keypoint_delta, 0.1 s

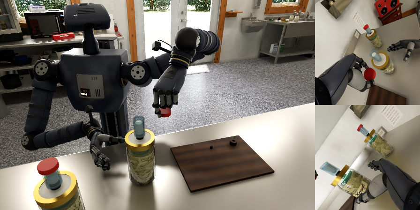R -153 480 555, 93 0 -38, -38 1 -93, 96, tips 15 -12 123, 21 106 124, 4 106 125, -13 107 122, -28 103 103. L 16 316 551, 0 100 1, 56 -1 83, 23, tips 15 -21 124, 15 -73 125, 6 -45 63, -10 -43 56, -22 -42 51. Camera 568, -1 48 88, 100 2 0

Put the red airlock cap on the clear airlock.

R500500500499500500499500500t500500500i500500500m500500500r500500500l500502499 L462481482491500486508499511t501484496i502517496m500501500r500500500l501500500
